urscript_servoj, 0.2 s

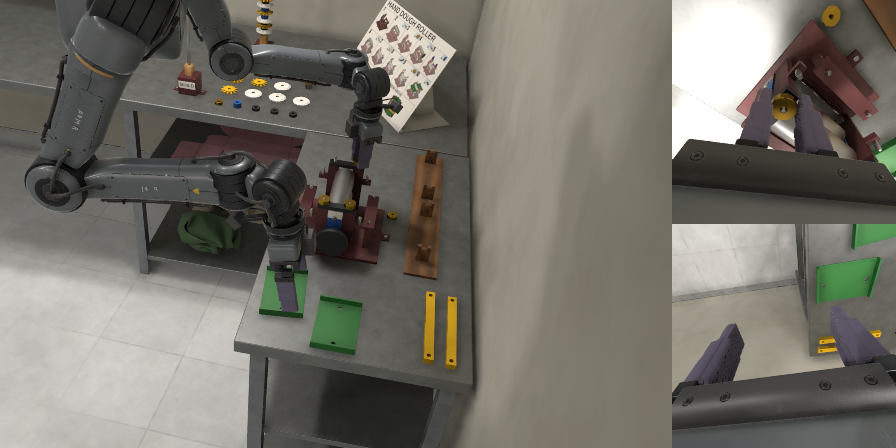R joints -29 -4 9 132 19 -93 -17, 284 -321 252, 17 -4 -98, 21 98 0, 94. L joints 17 2 3 73 -64 -89 -103, 488 211 162, 0 0 -100, 28 -96 0, 27. Torso joints 658. Base. Camera 177 -1174 1084, 15 77 -62, 99 -11 10
servoj([-0.5096, -0.0642, 0.1585, 2.3008, 0.3341, -1.6160, -0.2903]) # right
rq_move(0) # right
servoj([0.2906, 0.0388, 0.0514, 1.2704, -1.1163, -1.5491, -1.8015]) # left
rq_move(182) # left
set_torso([0.658])
set_base([0.000, 0.000, 0.0000])

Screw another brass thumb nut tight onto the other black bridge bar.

servoj([-0.5030, -0.0751, 0.1653, 2.2954, 0.3256, -1.6152, -0.3200]) # right
servoj([0.2958, 0.0359, 0.0577, 1.2626, -1.1267, -1.5546, -1.8117]) # left
rq_move(200) # left
set_base([0.000, 0.000, -0.0002])
